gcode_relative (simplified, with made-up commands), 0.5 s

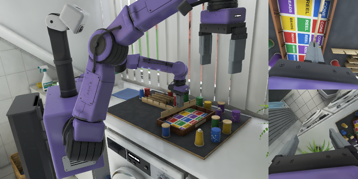R 404 -410 494, 0 0 -100, 0 100 0, 94. L 637 187 106, -1 0 -100, -30 95 0, 3. Base. Camera 56 -833 622, 28 90 -33, 94 -32 -7

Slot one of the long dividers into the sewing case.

T2 G91 G1 X5.5 Y-3.0 Z-10.9 A-0.2 B-0.1 C1.4 S0.3
